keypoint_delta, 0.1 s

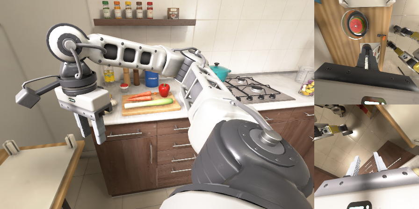R -156 239 275, 0 100 0, -88 0 47, 41. L -499 246 -10, 0 100 0, 100 0 -9, 9. Base. Head -62 29. Camera 1375, 0 49 87, 100 0 0

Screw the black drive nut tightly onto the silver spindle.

R500500500 L500500500492499500510499499 B503500493
